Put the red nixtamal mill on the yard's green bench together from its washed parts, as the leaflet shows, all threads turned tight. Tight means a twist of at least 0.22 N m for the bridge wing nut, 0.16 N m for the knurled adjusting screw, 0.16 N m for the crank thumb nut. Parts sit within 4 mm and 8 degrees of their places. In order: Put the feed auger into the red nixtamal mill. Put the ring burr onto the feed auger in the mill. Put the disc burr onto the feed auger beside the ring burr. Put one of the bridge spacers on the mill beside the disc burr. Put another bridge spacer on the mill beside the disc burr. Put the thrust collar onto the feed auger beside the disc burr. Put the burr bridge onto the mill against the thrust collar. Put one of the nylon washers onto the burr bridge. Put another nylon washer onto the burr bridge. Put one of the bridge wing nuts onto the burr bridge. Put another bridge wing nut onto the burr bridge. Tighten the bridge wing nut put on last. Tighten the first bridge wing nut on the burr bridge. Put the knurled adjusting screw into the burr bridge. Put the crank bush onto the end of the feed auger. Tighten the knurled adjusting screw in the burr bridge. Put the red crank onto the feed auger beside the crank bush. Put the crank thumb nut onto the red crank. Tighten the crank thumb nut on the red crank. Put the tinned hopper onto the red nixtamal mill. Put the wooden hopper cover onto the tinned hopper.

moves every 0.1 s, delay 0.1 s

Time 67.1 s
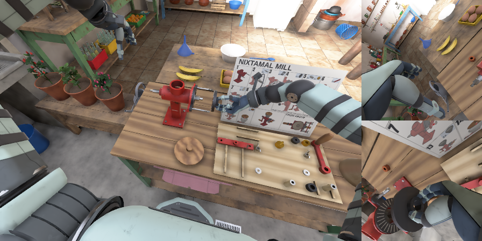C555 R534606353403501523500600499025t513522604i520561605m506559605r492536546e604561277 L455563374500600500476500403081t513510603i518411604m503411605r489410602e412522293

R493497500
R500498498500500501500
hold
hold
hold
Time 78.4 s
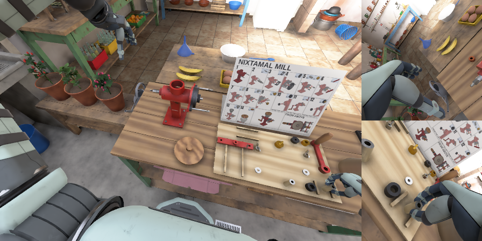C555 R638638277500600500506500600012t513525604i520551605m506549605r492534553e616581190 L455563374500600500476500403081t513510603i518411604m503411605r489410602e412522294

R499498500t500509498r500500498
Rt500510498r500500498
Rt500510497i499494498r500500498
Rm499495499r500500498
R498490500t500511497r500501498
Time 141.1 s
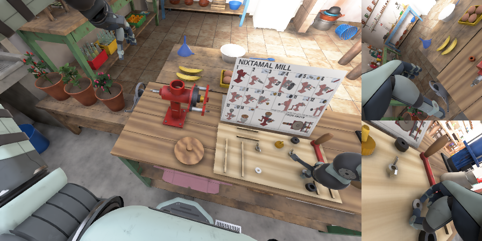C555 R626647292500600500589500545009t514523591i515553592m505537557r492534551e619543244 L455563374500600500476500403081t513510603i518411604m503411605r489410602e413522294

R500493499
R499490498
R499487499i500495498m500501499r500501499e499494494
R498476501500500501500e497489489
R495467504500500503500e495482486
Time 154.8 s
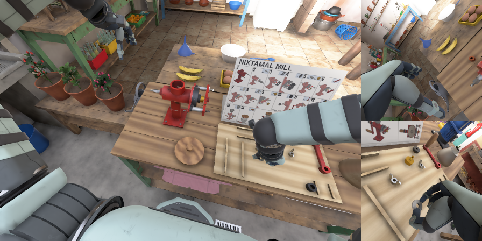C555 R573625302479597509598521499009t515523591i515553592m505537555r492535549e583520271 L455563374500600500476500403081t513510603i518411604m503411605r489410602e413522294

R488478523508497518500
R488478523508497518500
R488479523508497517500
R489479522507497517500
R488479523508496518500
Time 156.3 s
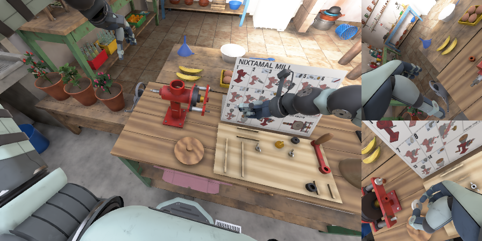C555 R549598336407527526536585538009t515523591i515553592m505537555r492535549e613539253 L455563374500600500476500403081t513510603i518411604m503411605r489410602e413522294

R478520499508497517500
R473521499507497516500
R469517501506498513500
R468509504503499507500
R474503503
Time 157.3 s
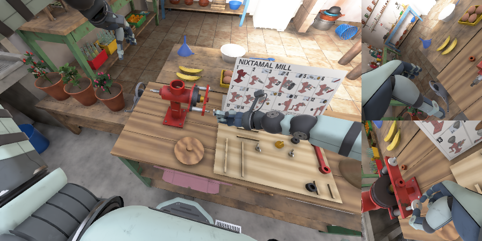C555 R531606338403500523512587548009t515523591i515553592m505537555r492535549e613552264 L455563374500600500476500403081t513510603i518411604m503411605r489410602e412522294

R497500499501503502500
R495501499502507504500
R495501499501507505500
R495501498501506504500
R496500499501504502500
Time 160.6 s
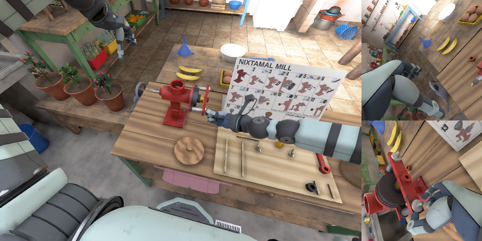C555 R522607340406493534511586549021t514516591i514563591m505536562r492534555e610555269 L455563374500600500476500403081t513510603i518411604m503411605r489410602e413522294

R533499491e517506475
R528499492
R516500495
hold
hold
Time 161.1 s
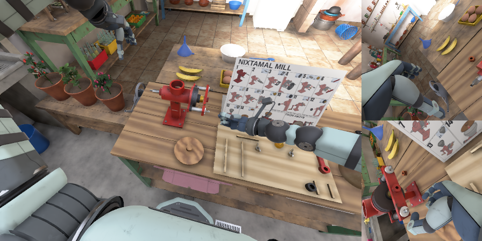C555 R536607336406493534511586549021t514516591i514563591m505536562r492534555e617556258 L455563374500600500476500403081t513510603i518411604m503411605r489410602e412522294

hold
Ri500500501
Rt500499503i500503505m500500504
Rt500492510i501511512m499504519
R500499499t500482512i503520512m499522535
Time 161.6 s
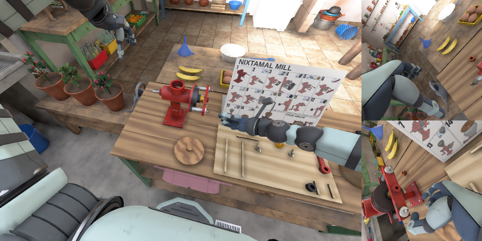C555 R536607336406493534511586549022t514515592i514564593m505536563r492534555e617556258 L455563374500600500476500403081t513510603i518411604m503411605r489410602e412522294

Rt499477508i505521506m499541535
Rt500484503i505511502m501542523
Rt499492500i503505500m501530506
Rt499496500m501517501
Ri501501500
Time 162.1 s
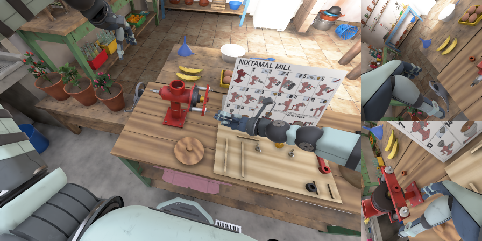C555 R536607336406493534511586549080t513491604i519588605m505581606r492534555e617556258 L455563374500600500476500403081t513510603i518411604m503411605r489410602e412522294

Rm500504500
R501500498499500499500t500502501i500498501m500499500
R510502495496501491500t500505501i500495501m500494499
R520503491492501483500t500508501i500492501m500491500
R525504489490502478500t500510501i500491500m500490500
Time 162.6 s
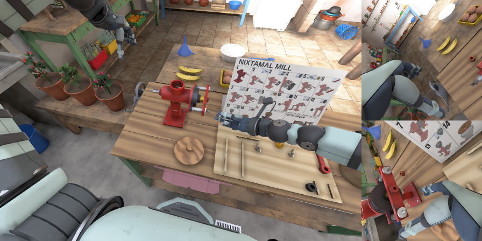C555 R537608336406499534516587547080t512491604i520586605m505587605r492534555e617554257 L455563374500600500476500403081t513510603i518411604m503411605r489410602e412522294

R526505488489502476500t500510501i500494499m500490500
R526506488488503475500m500489500
R526506488488503475500t500506499i500496499m500489500
R526506489488502475500t500507499i500493499m500489500
R526506489488502474500t500508500i500490500m500495500
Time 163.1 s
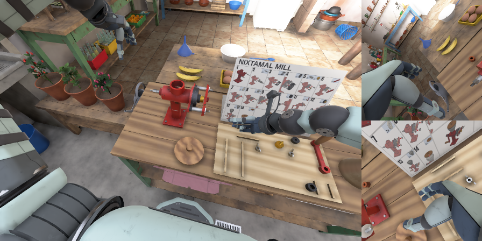C555 R553613329420550533558577526052t512506605i520573606m505568605r492534555e609534257 L455563374500600500476500403081t513510603i518411604m503411605r489410602e413522294

R526506489488502474500t500509500i500495500m500496500
R525506489488503475500t500503500i500495500e469480520
R525507489489503475500t500503500i500496500
R524508489489502475500i500499500m500499500
R525507489489502475500t501507499i500497500m500497499r500500499
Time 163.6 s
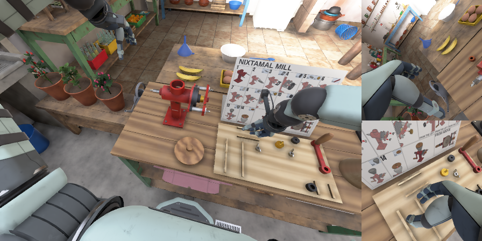C555 R567617324450583522586550510037t512514605i520564605m505563605r492534555e596525264 L455563374500600500476500403081t513510603i518411604m503411605r489410602e413522294

R525508489488503476500t500501500i501500500m501500500r499500500
R524510490488503476500t500501500i500499500m500501500r500500501
R523513490489502477500t500499500r500500501
R516520493493501483500m500501500
R508525496497501491500
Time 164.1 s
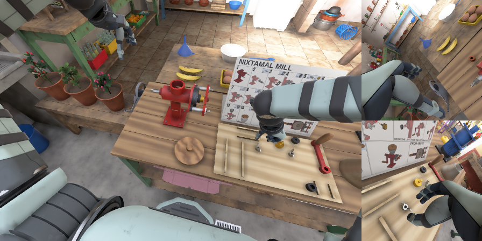C555 R582624318492600503600508500033t513517605i520563605m505562605r492534556e576524279 L455563374500600500476500403081t513510603i518411604m503411605r489410602e413522294

R504518497
hold
hold
hold
R500512498
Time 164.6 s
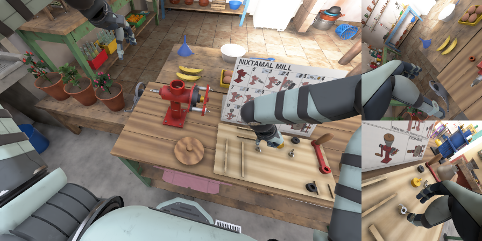C555 R584631317500600500600500499033t513516605i520563605m505563605r492534556e572530284 L455562374500600500476500403081t513510603i518411604m503411605r489410602e413522294

R501524498
R501524499
R500518500500500500500
R500514499
R501512498
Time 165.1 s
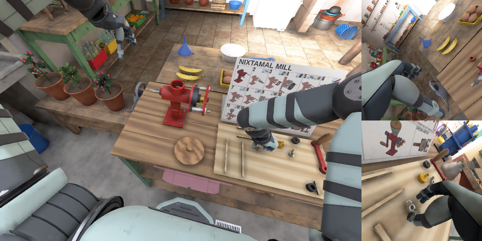C555 R584641317500600500600500499033t513516605i520563605m505563605r492534556e572537289 L455563374500600500476500403081t513510603i518411604m503411605r489410602e413522293

R501508498
hold
hold
hold
R500498500
Rt500502500i500498500m500498500
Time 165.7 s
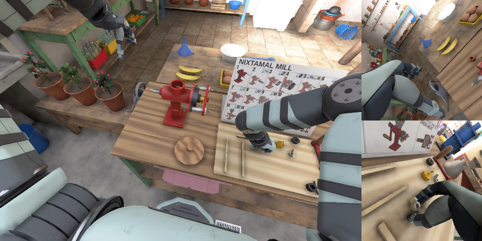C555 R584644317500600500600500499033t513516605i520563605m505563605r492534556e572539290 L455563374500600500476500403081t513510603i518411604m503411605r489410602e413522293

R500498500t500505500i500495500m500495500
Rm500495500
Rt500505500i500495500m500495500
R500500499t500504500i500495500m500495500
Rt500504500i500495500m500495500
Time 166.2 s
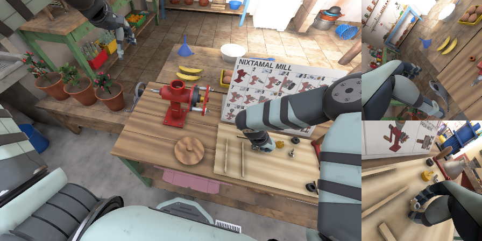C555 R584643317500600500600500499023t513521605i520557605m505557605r492534556e572539290 L455563374500600500476500403081t513510603i518411604m503411605r489410602e413522293

Rt500504500i500495500m500495500
Rt500504500i500495500m500495500
Rt500504500i500495500m500495500
Rt499500500m500497500
Rt500506498i500498499m500498499r500500499
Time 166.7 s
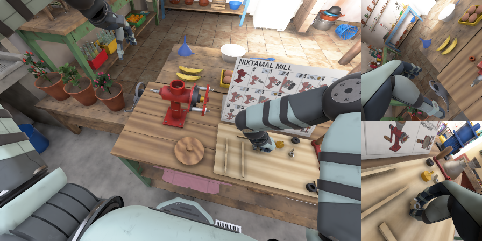C555 R584643317500600500600500499012t513526605i520550606m505550606r492534556e571539290 L455563374500600500476500403081t513510603i518411604m503411605r489410602e413522293

Rt501512496i499496498m500496497r500500497
Rt502516495i499494498m499494497
Ri499494498r500500497
Rt501514496i499493498m499493497
Rt500509497i499495498m500494497r500500498
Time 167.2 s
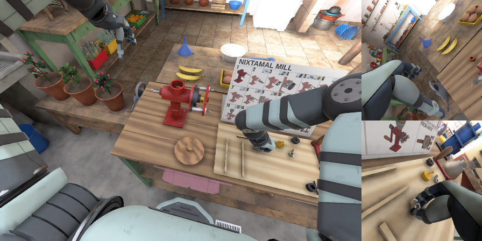C555 R584644317500600500600500499009t513528604i520550605m505550605r492534553e571539290 L455563374500600500476500403081t513510603i518411604m503411605r489410602e413522293

Rr500500498
Rm500495498r500500498
Rr500500498
R500493499
R500482499i499496499r500501498
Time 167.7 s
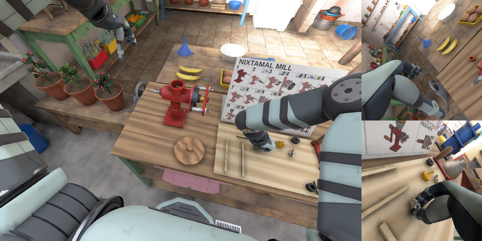C555 R584643317500600500600500499010t513527604i520549605m505550605r492534549e571538290 L455563374500600500476500403081t513510603i518411604m503411605r489410602e413522293

R499473501501500502500
R496468505503499506500
R493472510505497511500
R492481514506497515500r500501499e526488481
R491488516507497516500e528496483
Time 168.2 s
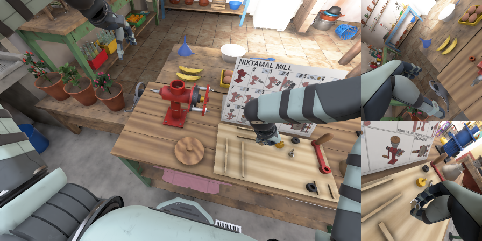C555 R582630320491600504600509501010t513527604i520549605m505550605r492535548e576528282 L455563374500600500476500403081t513510603i518411604m503411605r489410602e413522294

R490490517508496517500
R489490517508496517500
R489490517508496516500
R489490517508496516500
R489490517508496517500
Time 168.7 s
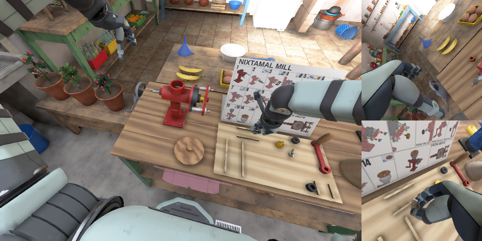C555 R574624331458589517591540512010t513528604i520549605m505550605r492536547e592528271 L455562374500600500476500403081t513510603i518411604m503411605r489410602e413522294

R489491517508496517500
R489491517508496516500
R489491517508497516500
R489491518508497517500
R489491517508496517500
